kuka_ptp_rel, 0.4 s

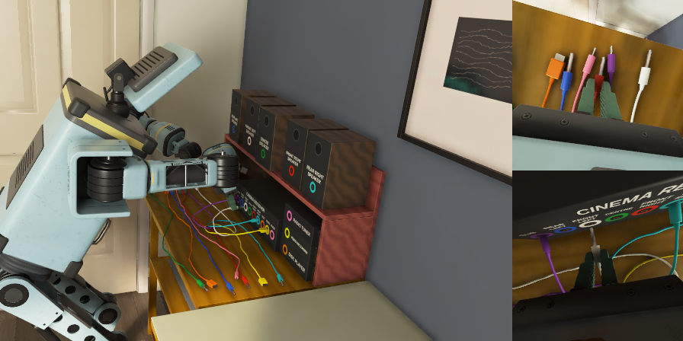R joints 118 -5 -102 74 -111 75 -96, 563 98 820, 37 0 -93, 0 -100 0, 11. L joints 112 61 -102 113 65 -91 145, 452 390 775, 0 38 -93, 100 0 0, 11. Torso joints 362. Base. Camera -69 -1401 1537, 41 85 -33, 91 -40 9

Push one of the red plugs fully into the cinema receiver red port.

R: PTP_REL {A1 -0.32, A2 -0.65, A3 0.20, A4 -3.52, A5 0.53, A6 -0.83, A7 -2.81}
R: GRIP(0.4)
L: GRIP(0.0)
